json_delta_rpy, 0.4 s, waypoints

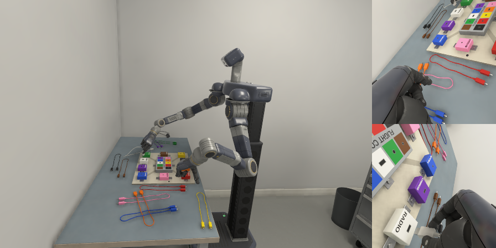R 606 -103 892, 52 -2 -85, 7 100 3, 6, tips 16 31 125, 16 58 125, 7 45 63, -10 43 56, -22 41 51. L 357 373 964, -8 -11 -99, -82 57 0, 71, tips 15 12 123, 15 -104 124, 6 -44 74, -10 -40 66, -22 -39 60. Base. Camera 481 1235 1485, -12 -96 -27, -99 11 5

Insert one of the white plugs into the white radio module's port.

{"right": {"position": {"x": -0.9, "y": 6.0, "z": -3.3}, "rotation": {"roll": 0.4, "pitch": -0.2, "yaw": 2.9}, "grip": 0.00, "thumb": {"thumb_x": 0.1, "thumb_y": 9.0, "thumb_z": -2.0}, "index": {"index_x": 1.5, "index_y": -9.5, "index_z": -3.5}, "middle": {"middle_x": 0.0, "middle_y": 0.0, "middle_z": 0.3}, "ring": {"ring_x": -0.1, "ring_y": 0.2, "ring_z": 0.1}, "little": {"little_x": 0.4, "little_y": 0.0, "little_z": 0.0}}, "left": {"position": {"x": -0.1, "y": -0.2, "z": 0.1}, "thumb": {"thumb_x": -0.1, "thumb_y": -0.2, "thumb_z": 0.1}, "index": {"index_x": 0.7, "index_y": -2.0, "index_z": -0.2}, "middle": {"middle_x": 0.0, "middle_y": 0.0, "middle_z": -0.1}, "ring": {"ring_x": -0.1, "ring_y": -0.1, "ring_z": 0.0}, "little": {"little_x": 0.1, "little_y": -0.1, "little_z": 0.2}}}
